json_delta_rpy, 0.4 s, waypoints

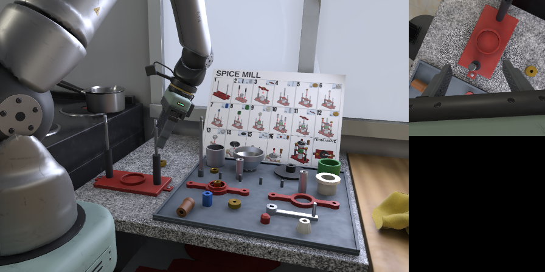R 497 3 138, -21 39 -90, 86 50 1, 80. Camera -289 -352 414, 91 27 -30, 29 -96 1

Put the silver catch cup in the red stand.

{"arm": {"position": {"x": 59.0, "y": -33.9, "z": 59.0}, "rotation": {"roll": -7.8, "pitch": -4.2, "yaw": 4.9}}}
